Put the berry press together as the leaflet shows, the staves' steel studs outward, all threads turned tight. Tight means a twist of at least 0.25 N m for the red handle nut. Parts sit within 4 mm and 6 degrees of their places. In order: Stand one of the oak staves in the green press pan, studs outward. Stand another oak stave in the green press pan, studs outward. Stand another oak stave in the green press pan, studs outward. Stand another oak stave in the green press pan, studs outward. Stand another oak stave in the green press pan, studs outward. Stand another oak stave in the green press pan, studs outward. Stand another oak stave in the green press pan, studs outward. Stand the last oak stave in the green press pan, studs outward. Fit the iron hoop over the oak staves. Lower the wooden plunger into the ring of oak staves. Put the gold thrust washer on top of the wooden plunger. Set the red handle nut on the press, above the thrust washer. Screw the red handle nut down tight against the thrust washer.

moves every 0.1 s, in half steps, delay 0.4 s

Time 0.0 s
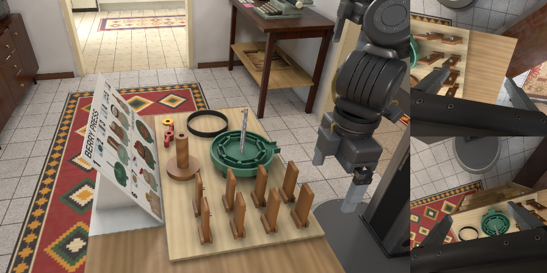C536 R603576461500600500513500401110e600496526 L562602353500600500513500401110e620521331

hold
B505500501
B518500505
B534500509
B546501512
B551501513
B549501512
B539500509
B525500506
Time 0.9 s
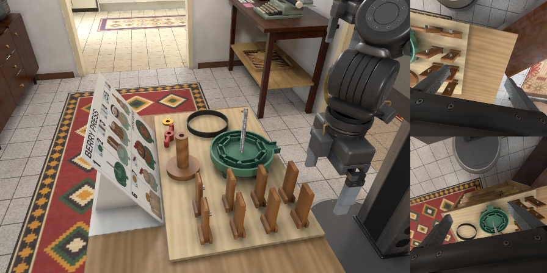C536 R594575459499600500514500401110e592496524 L555601350499600500514500401110e614521330

hold
hold
hold
hold
hold
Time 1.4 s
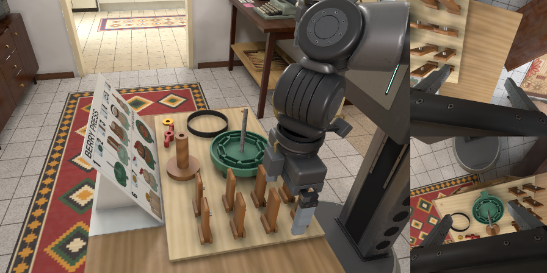C536 R572576452500600500518500402110e567496517 L537602342501600500518500402110e597521324

R490506506500514500500 L495502505500516500500
R486508515500534500500 L497500512500538500500
R478514530500560500500 L495498519500564500500
R468520539500582500500 L492498525500584500500e490484522
R460524544500594500500 L488500530500594500500
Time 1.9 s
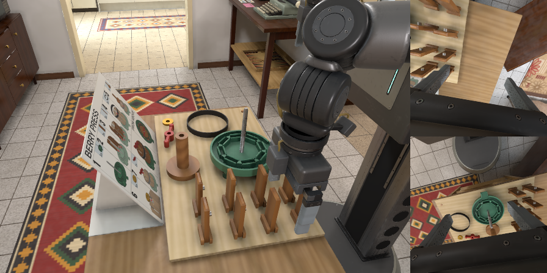C536 R573576452500600500517500401110e567496517 L538602342500600500517500401110e597521324

R458526545500598500500e482522541 L488500530500598500500
R460526546500600502500e484520539 L489498528500598500500
R462526544500600500500e484522539 L491498527500600500460e486498515
R460524544500600500500 L491498529500598502460
R458526545502598500500 L489502528500596500460e486502513
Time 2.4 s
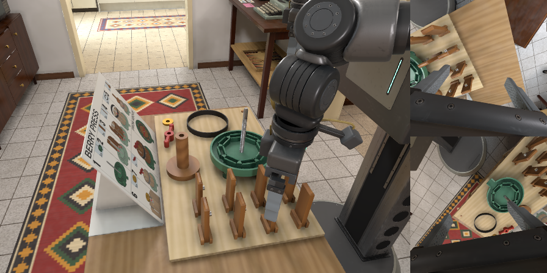C536 R565581461500600500451500413110e562500524 L536602348500600500449500414110e595519328

R460526546502598500500 L489500528500598500500e484502515
R460524544500598502500e504510534 L489500528500598500460e487496518
R460524544500600502500e508506535 L489500526500598500460e486500515
R462524544500600502500e498516533 L491498527500598500472e486502515
R460526544500600500500e492526533 L489500528500600500500e489494520
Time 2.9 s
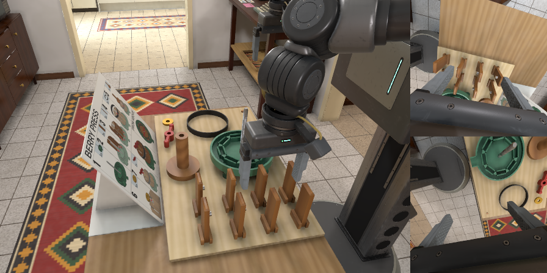C536 R554588474500600500401500488110e558507535 L533602355500600500401500488087e591517333

R458526545502600500500e495522530 L487500530500600500500e487500518
R460526546502598500500e504510526 L488502530500598500500
R460524544500600502500e504510526 L490504531500598500500
R461524542500600502500e497520528 L490508533500598500500e481506518
R460526546500598500500e493528527 L487516538502596500500
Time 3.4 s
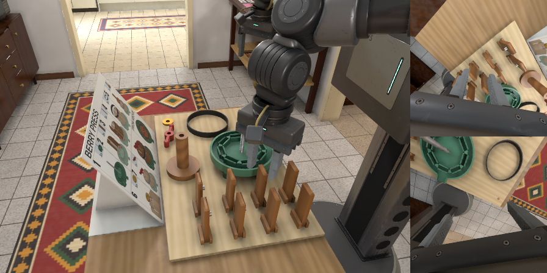C536 R543595486500600500431500573110e557512545 L530602363500600500431500572038e587517338

R458526545500598500500 L481528543502596500500e470522520
R460524544502598500500 L480534549500598500500e466520529
R460526544502600500500 L480542555500600502500
R460526544501598502500 L479544559500598502500e463522540
R462524544500596502500 L479546559500596500500e461530542
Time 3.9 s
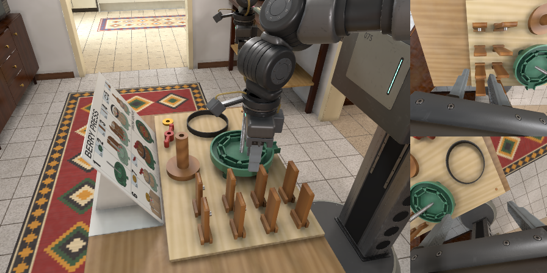C536 R532602498501600500517500598110e557517552 L527604372500600500515500599038e582518343

R463522540500590502500 L478548554500592500500
R472518530500570500500 L483554543500574500500
R483510518502544500500 L488556530502550500500e472536520
R494504507502520500500 L497550514502526500500e478542499
R500500500500506500500 L500540502e483536492
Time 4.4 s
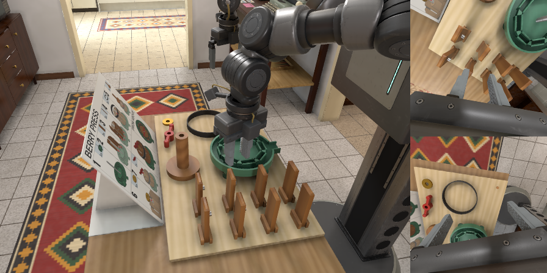C536 R522609510500600500589500546110e555525559 L521616387500600500588500548038e572524353

L500522498
hold
hold
R500500500
hold
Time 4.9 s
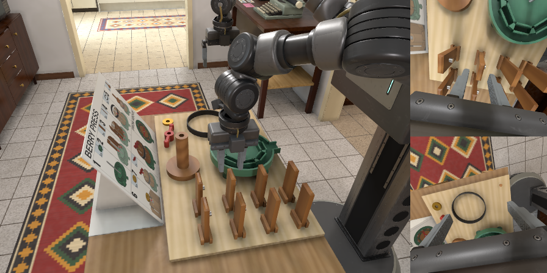C536 R518611513500600500598500518110e554528561 L519629393500600500599500517038e565533358

hold
hold
R500498498
L500500498
hold
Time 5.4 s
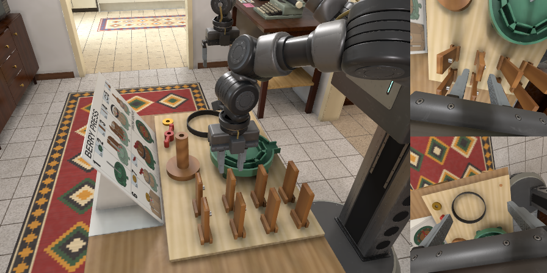C536 R518611513500600500598500518110e554528561 L519629393500600500598500518038e565534358

hold
hold
L502526500
L504550501
L502550499
L500532498500498500462
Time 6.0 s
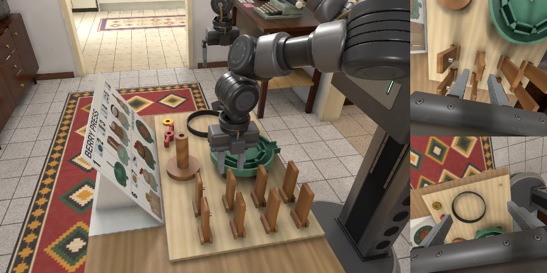C536 R518611513500600500598500518110e554528561 L519629393500600500598500518038e565534358

L502514500
hold
hold
hold
hold
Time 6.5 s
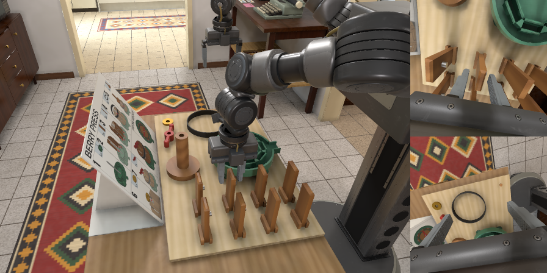C536 R518611513500600500598500518110e554528561 L520638392500600500598499518038e563540357

L500498500
L500484500
L500466500
L500440502500496502500
L500422508500488502500
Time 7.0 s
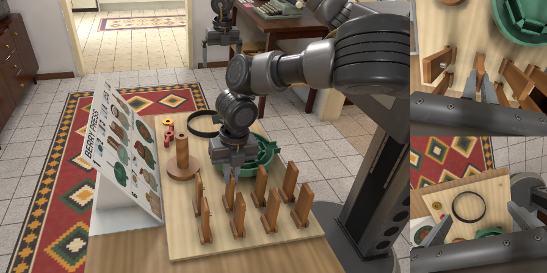C536 R518611513500600500598500518110e554528561 L520639393500600500598499518011e563540357

L500432527500466500500
L499456545500442498500
L498480559501420496500
L496494567503408497500
L497502569503406497500
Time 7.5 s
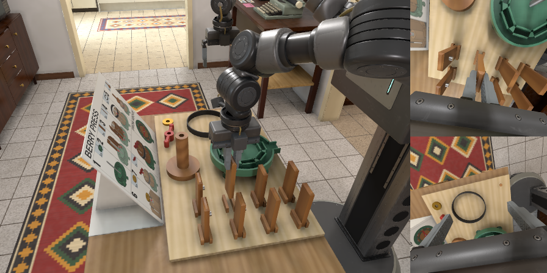C536 R518611513500600500598500518110e554528561 L520625394499600500597500526011e566533357

L499500570501406496500e482516549
L499500572499404496500e488504557
L498500574499404496500e490506557
L499500572501404496500e492504556
R500500500 L499500570501404496500e494504556
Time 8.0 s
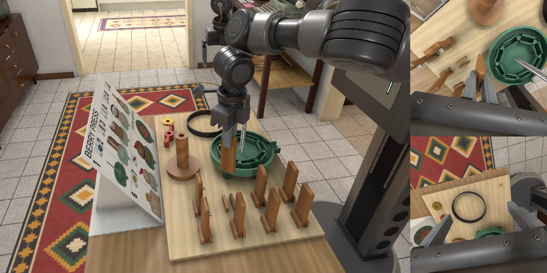C536 R518611513500600500598500518110e554528561 L519621411502600503551497586011e562535366

L497498569499404496500e495506561
L499500570499406494500e495512563
L498500567499416494500e498512559
L499502562499430496500e499516555
L498504549500460498500e499514545
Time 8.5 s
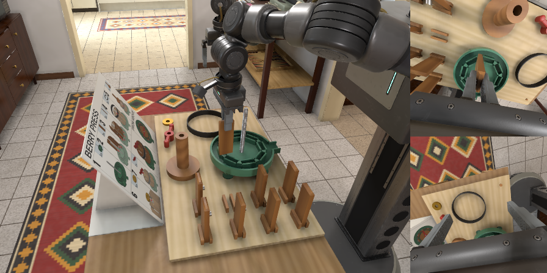C536 R518611513500600500598500518110e554528561 L519621430503600504464497593011e559537382

L499506537500484500500
L500502518
hold
hold
hold
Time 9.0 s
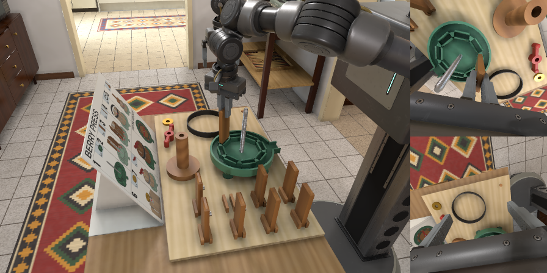C536 R518611513500600500598500518110e554528561 L518622446504600506418500557011e559540397

L502508500
L503516503
L502514500
L500508498
hold
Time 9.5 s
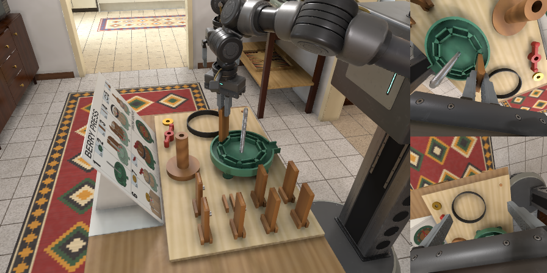C536 R518611513500600500598500518110e554528561 L518622448504600506418500557011e559541400

L499502498
L500506500498500501500
L501510502495500503500
L505514505492500506500
L505514505492500506500
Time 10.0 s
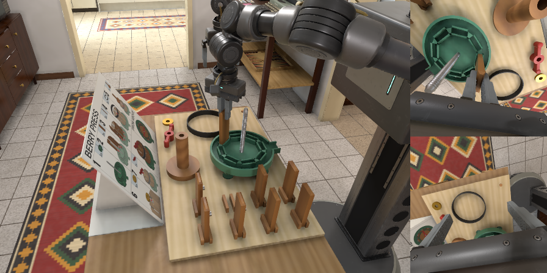C536 R518611513500600500598500518110e554528561 L518625448504600506418500557011e558543399

L503512505493500504500
L501508502
hold
hold
L500502500500500500513
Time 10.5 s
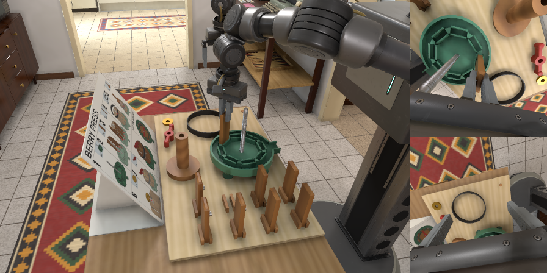C536 R518611513500600500598500518110e554528561 L519628449500600501418500557011e558543402

hold
hold
hold
L502496499500500500514
L502482499
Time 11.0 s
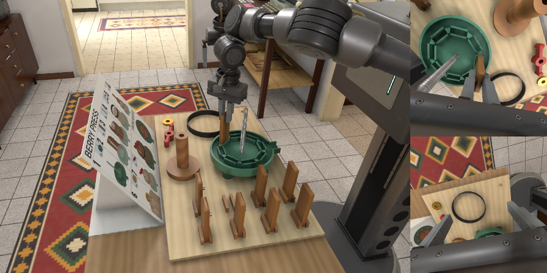C536 R518611513500600500598500518110e554528561 L519629449500600500417500557022e558544403

L500466500e510472502
L499444498500502500500e519450505
L499432489500508500500e520446501
L494452468500528500500e513458481
L485480443500550500500e506472460
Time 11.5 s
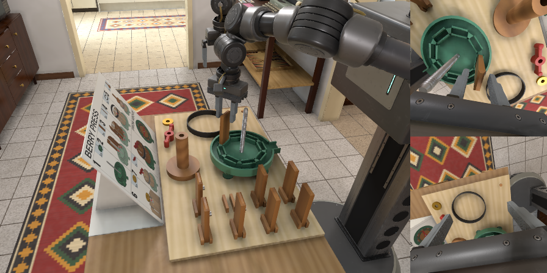C536 R518611513500600500598500518110e554528561 L519627449500600500418500557038e559543403

L481498417500572498500e501482438
L484502399500590498500
L495502387500598500500
L507500386500598500500
L515498388500598500500
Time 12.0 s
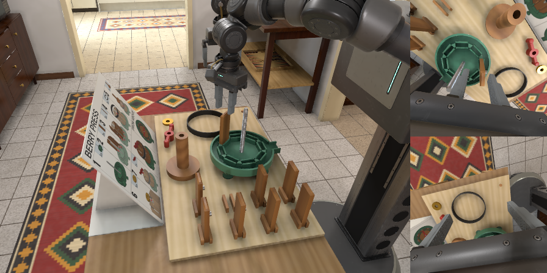C536 R518611513500600500598500518110e554528561 L517616441500600499436500577038e562532400

L518498387500598500500
L519500387500600500500e522494402
L519500387500600500500e518514395
L518508387500598498500e521516404
L516516393500594498500e523518415
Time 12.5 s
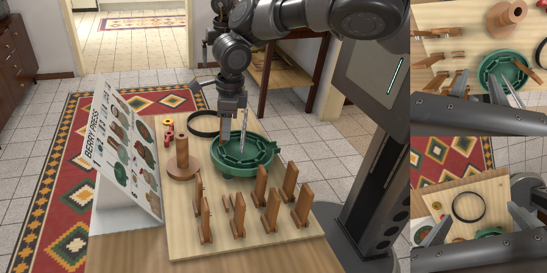C536 R518611513500600500598500518110e554528561 L518616410500600500521500598038e566524377

L514540411498580500500e513538423
L513560431498564500500e501552436
L507556454498542500500e498548456
L502536474500524500500e498532475
L503516488500512500500
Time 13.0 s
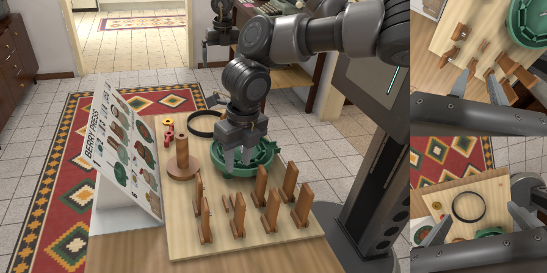C536 R518611513500600500598500518110e554528561 L522619381500600500589500545038e572526351

hold
hold
hold
hold
hold
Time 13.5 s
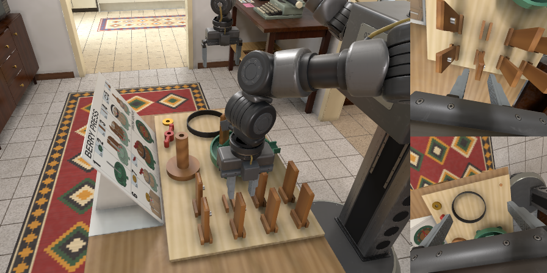C536 R518611513500600500598500518110e554528561 L524629372500600500598500518038e572535341

L500528500
L500552500
L500550500
L498530500500500500462
L502514500
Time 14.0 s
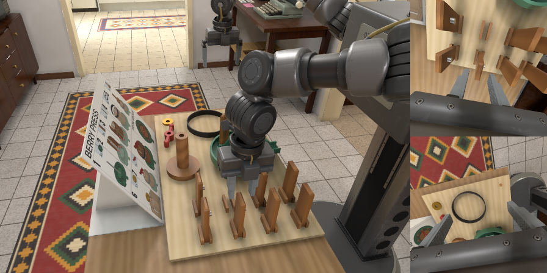C536 R518611513500600500598500518110e554528561 L524629372500600500598500518038e572535341

L502502500
hold
hold
hold
L500498500
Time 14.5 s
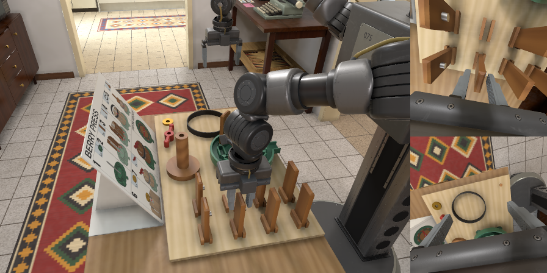C536 R518611513500600500598500518110e554528561 L524639372500600500598500518025e570542340

L500484500
L500466500500498500500
L500438502500494500500
L500422508500488500500
L498432524500464500500
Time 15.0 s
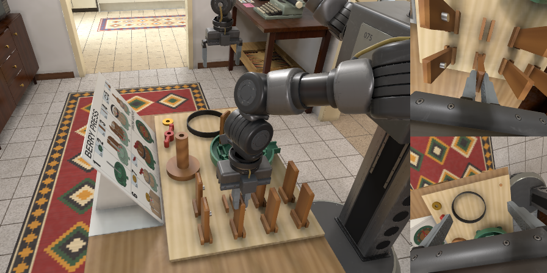C536 R518611513500600500598500518110e554528561 L524638372500600500598500518011e570542340

L496456542502436500500
L492482556502416500500
L493496562502408499500e478512530
L493500562502404499500e477512534
L493498562502404499500e482500539
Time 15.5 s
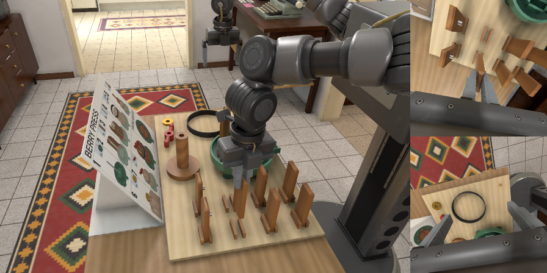C536 R518611513500600500598500518110e554528561 L524622375500600500593500537011e573533342

L495500563502402499500e482502539
L495500563502402499500e482502539
L493500562502402499500e484502541
L493500562503404497500e483504543
L493500562505404497500e485502544
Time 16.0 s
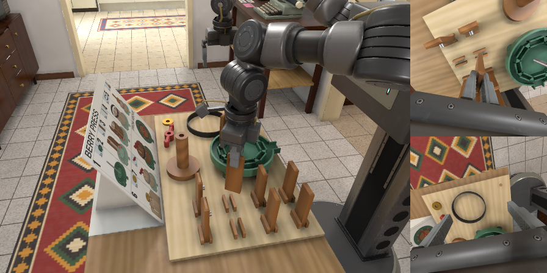C536 R518611513500600500598500518110e554528561 L521621392500600502531498595011e568535350

L493498562503404497500e485506544
L495498563503402497500e486504548
L495500563503402497500e486506548
L493500562503402495500e488508549
L493500562503404495500e490508549
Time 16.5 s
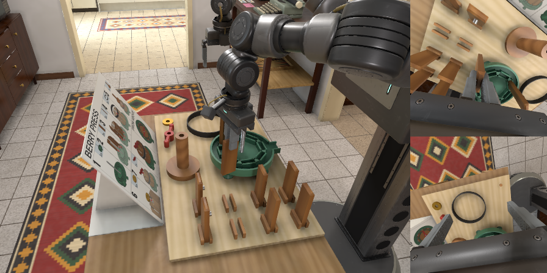C536 R518611513500600500598500518110e554528561 L520621409499600505445496583011e563536362

L493500560503414495500e492506550
L494502556503430497500e494502548
L495504546502458499500e496504542
L497504536502484500500e496506534
L499504520500496500500e499502520
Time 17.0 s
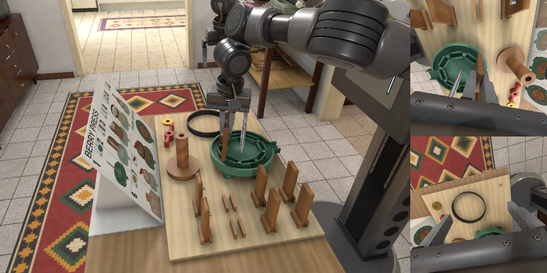C536 R518611513500600500598500518110e554528561 L518621426499600506400498508011e560538375

hold
L500498500
hold
hold
hold
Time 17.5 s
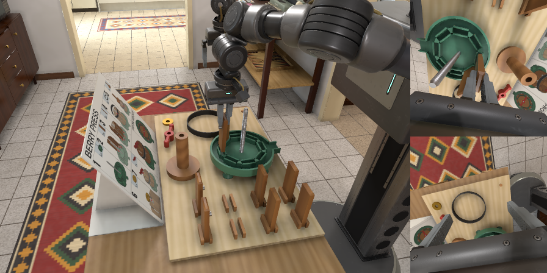C536 R518611513500600500598500518110e554528561 L517622435499600507402500482011e559538385

L500508500
L500516500
L502516500
L502508499
L501504496
L501502496
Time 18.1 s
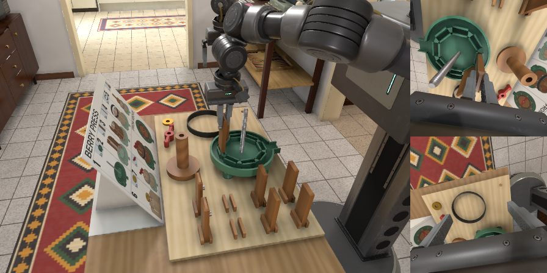C536 R518611513500600500598500518110e554528561 L517623435498600507402500482011e558539385

L500506500498498500500
L499510504494498499500
L499514506490500498500
L498514508490500498500
L499510506494500499500
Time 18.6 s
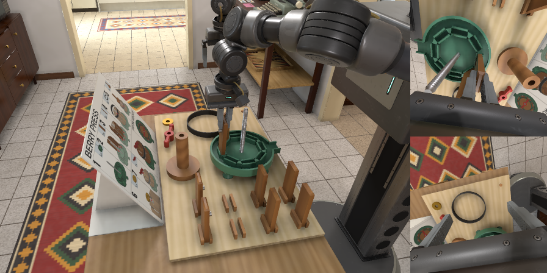C536 R518611513500600500598500518110e554528561 L517625435498600507402500482011e558540385

L500506502496500501500
hold
L500502500500500500500
L500502500
hold
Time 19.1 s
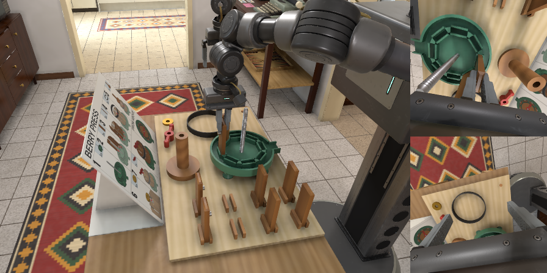C536 R518611513500600500598500518110e554528561 L517629437500600500402500481011e557542392

L500502500500500500513
hold
hold
hold
L500496500500500500514
L502482500
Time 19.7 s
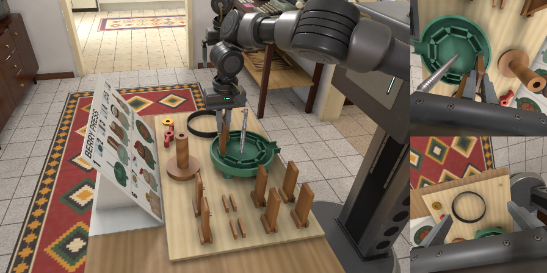C536 R518611513500600500598500518110e554528561 L517629437500600500402500481011e557542393

L500464498
L499442494
L496432484e521450499
L484452457e519454482
L474480423e508476461
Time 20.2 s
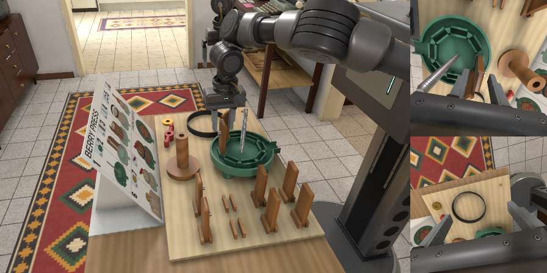C536 R518611513500600500598500518110e554528561 L517628437500600500402500481038e558542393

L462498396e502494443
L455504380e499506438
L454506377500502500500e498514442
L458514385
L465538399
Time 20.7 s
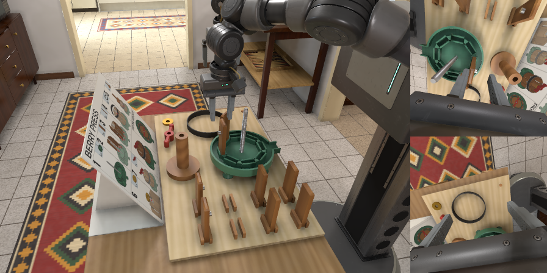C536 R518611513500600500598500518110e554528561 L513615428500600500402500482038e561532389

L471560419
L479560443
L487542468
L495520488
L500504498
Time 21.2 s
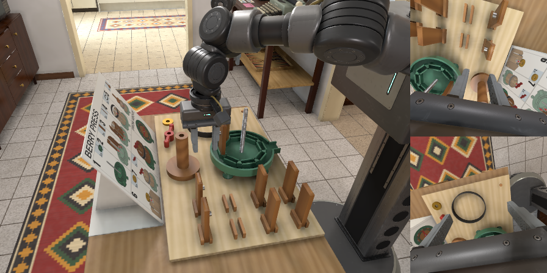C536 R518611513500600500598500518110e554528561 L502619397500600500402500482038e560536374

L502500500
hold
L500504500
L500526500
L501548502
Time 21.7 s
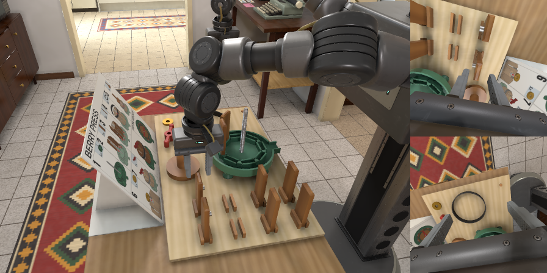C536 R518611513500600500598500518110e554528561 L499629389500600500402500482038e558543371

L502548500e492536490
L500532500500498500462e496526491
L500514500e497516497
L502504500500500500500e500502498
Le500500498
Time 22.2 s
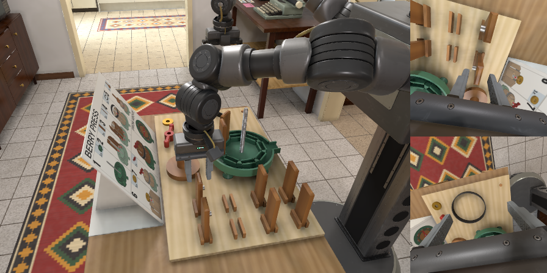C536 R518611513500600500598500518110e554528561 L499634389500600500402500482038e557547370

hold
hold
L500496500
L500484500
L500466502
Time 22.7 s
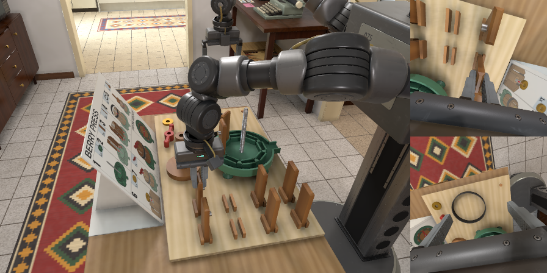C536 R518611513500600500598500518110e554528561 L499639389500600500402500482011e556550369

L501440502500504500500
L504422507500512500500
L514432518501536502500
L521454530501562502500
L528478538500580502500
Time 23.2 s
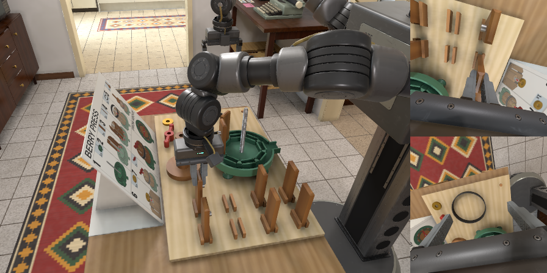C536 R518611513500600500598500518110e554528561 L499635389500600500402500482011e557548370

L531494543500590502500e515462506
L532500545501594502500
L532500545501594502500
L532498545499594504500e507484504
L530498545499594504500e507484506
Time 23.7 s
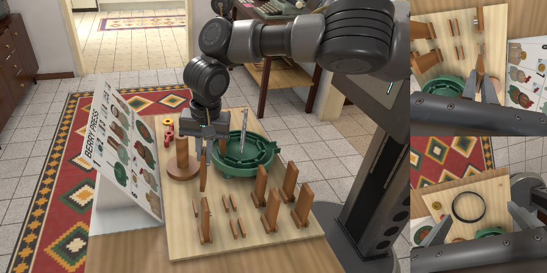C536 R518611513500600500598500518110e554528561 L503621395499600500403499524011e561536370

L530500545499596504500e509478513
L532500545499596504500e512472519
L532500545499594506500e512474519
L532498545497592505500e505488514
L531500543497582503500e502492515
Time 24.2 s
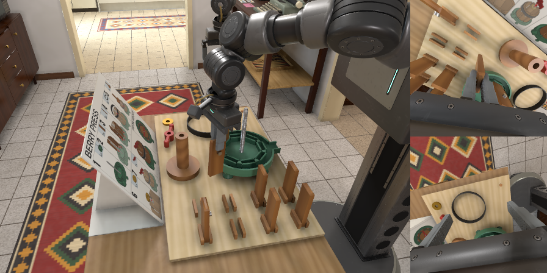C536 R518611513500600500598500518110e554528561 L512621407497600502457497590011e564529372

L529502540497570503500
L526504537500542502500
L521504532
L512502517
L503502503500500500500
